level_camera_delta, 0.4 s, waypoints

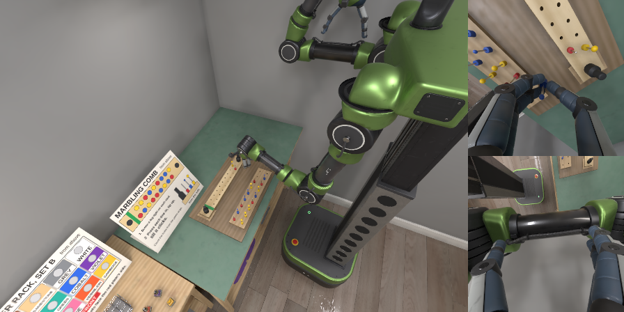R 389 373 916, 0 100 0, -83 0 55, 126, tips 0 -75 146, 12 74 147, -12 74 147. L -29 981 778, 0 100 0, -29 0 96, 1, tips 0 9 146, 12 -10 147, -12 -8 147. Base. Camera 1898, -7 76 65, 100 9 0

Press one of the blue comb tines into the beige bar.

R500500500 L405521533500510501499t500495498i500505498m500504499 B500500500
